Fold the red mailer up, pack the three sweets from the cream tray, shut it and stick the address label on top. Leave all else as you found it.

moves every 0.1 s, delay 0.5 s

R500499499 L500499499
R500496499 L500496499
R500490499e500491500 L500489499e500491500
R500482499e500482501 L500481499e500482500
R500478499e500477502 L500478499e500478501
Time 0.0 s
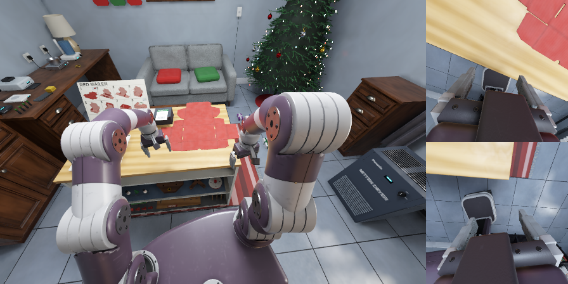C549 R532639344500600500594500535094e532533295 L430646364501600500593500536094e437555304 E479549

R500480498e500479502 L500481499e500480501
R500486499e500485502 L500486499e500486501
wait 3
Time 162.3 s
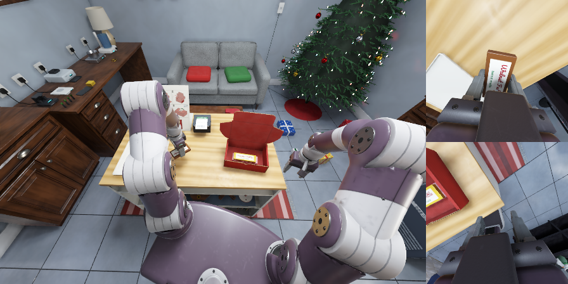C551 R593653331500600500591500459060e573545289 L456661367498600500558501418051e459548325 E521552

L557498500500515498500
L557500498500514498500
L556501497500513499500
L556501496500513499500
L557501496500513499500
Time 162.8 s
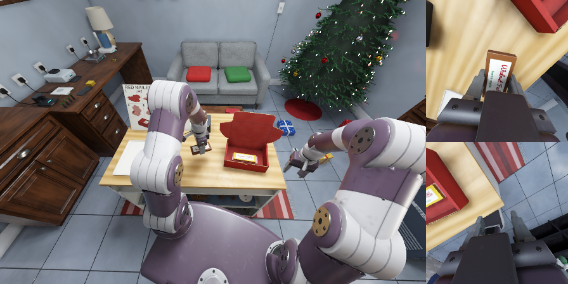C551 R593653331500600500591500459060e573545289 L485659370498600500530501405051e474548326 E521552

L557501496500513499500
L556501496500513499500
L556501496500513499500
L553501496500512499500
L534500497500508498500
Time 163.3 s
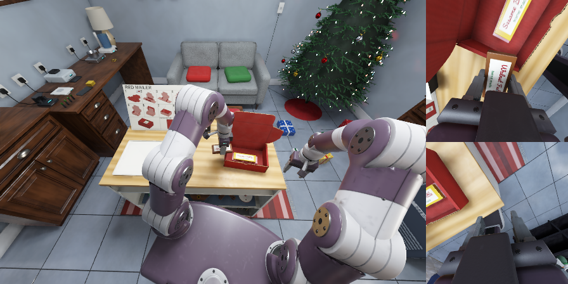C551 R593653331500600500591500459060e572545289 L514659369499600500506500400051e488552326 E521552

L513499498
hold
hold
hold
hold
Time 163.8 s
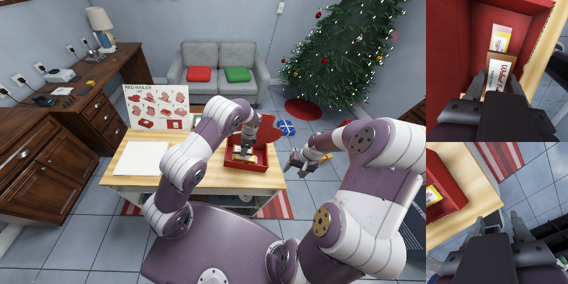C551 R592653331500600500591500459060e572545289 L542660367499600500484500401051e504560326 E521552

L499500500
hold
L499499500
hold
hold
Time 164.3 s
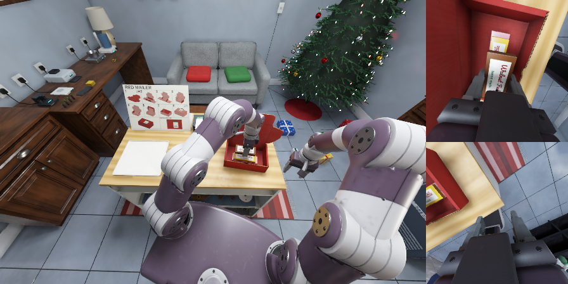C551 R593653331500600500591500459060e572545289 L543660367500600500482500402051e505561326 E521552

hold
L502512500
L504525501
L505531501
L505527501
L502520500
L500512499
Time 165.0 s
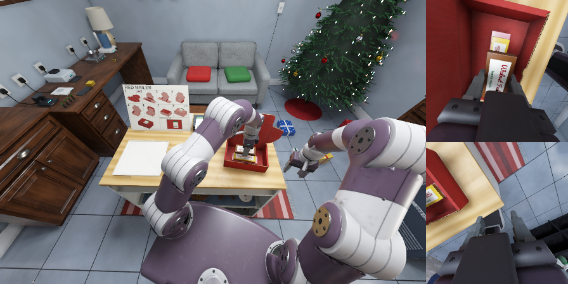C551 R593653331500600500591500459060e572545289 L543661367500600500482500402051e505561326 E521552

L499506499
L499502499501500500514
hold
hold
hold
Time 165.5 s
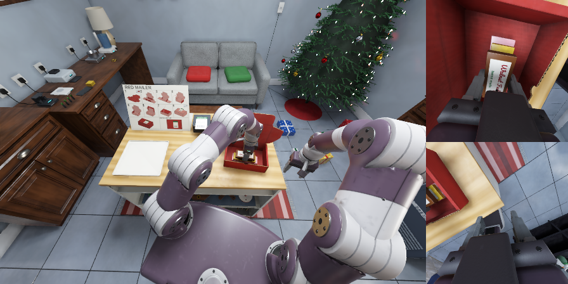C551 R592653331500600500591500459060e572545288 L545675368500600500482500402051e510570330 E521552

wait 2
L497483499
L494467499
L493459498
L493462498
L496475499
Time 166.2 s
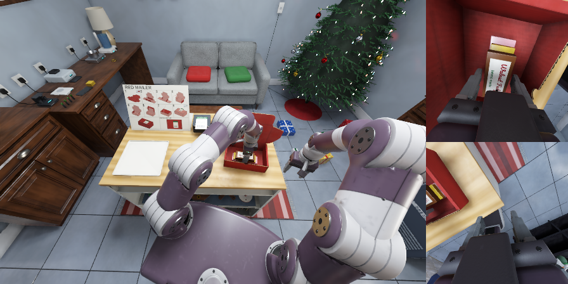C551 R592653331500600500591500459060e572545289 L545676368500600501482501402065e510571330 E521552

hold
hold
hold
B500499501
B497491510
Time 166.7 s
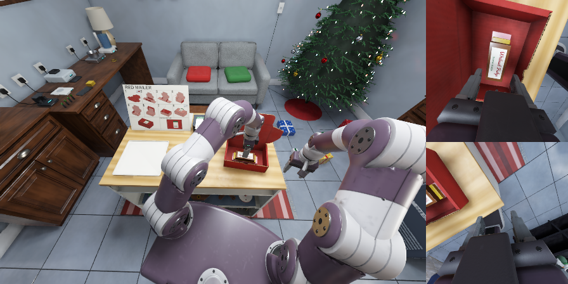C551 R593653331500600500591500459060e572545289 L543660368500600501482501402065e506562326 E521552

B493477527
B490463543
B488455551
B488457549
B491468537
